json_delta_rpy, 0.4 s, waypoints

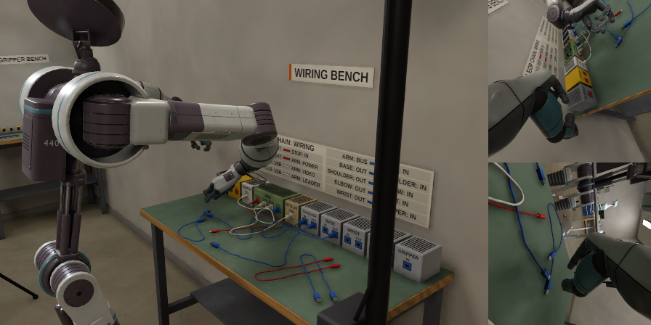R 583 236 90, -12 69 -72, -99 -16 2, 14, tips 22 34 153, 23 82 155, 9 54 93. L 760 582 205, 37 10 -92, -28 96 -1, 15, tips 24 -34 133, 26 -83 135, 9 -54 93. Base. Camera -370 -1276 739, 58 77 -27, 80 -60 -2

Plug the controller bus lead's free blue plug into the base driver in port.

{"right": {"position": {"x": -1.7, "y": 3.3, "z": -52.6}, "rotation": {"roll": 0.3, "pitch": -0.3, "yaw": 1.9}, "thumb": {"thumb_x": 0.6, "thumb_y": 0.5, "thumb_z": 0.0}, "index": {"index_x": -0.4, "index_y": 0.7, "index_z": -0.8}, "middle": {"middle_x": 0.0, "middle_y": 0.1, "middle_z": 0.2}}, "left": {"position": {"x": 0.0, "y": -0.1, "z": -0.3}, "thumb": {"thumb_x": 0.5, "thumb_y": -0.2, "thumb_z": 0.0}, "index": {"index_x": -0.1, "index_y": -0.5, "index_z": -0.5}, "middle": {"middle_x": 0.0, "middle_y": 0.1, "middle_z": 0.1}}, "base": {"forward": 0.1, "left": 0.0, "turn_left": 0.0}}
